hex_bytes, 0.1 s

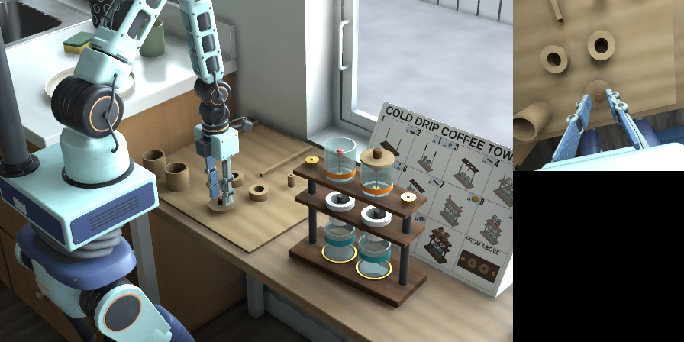R -136 1092 1667, 0 100 0, 69 0 -72, 35. Base. Camera 1881, -2 53 85, 100 4 0

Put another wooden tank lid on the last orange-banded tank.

7FE80481C8197FA801BE2800800800
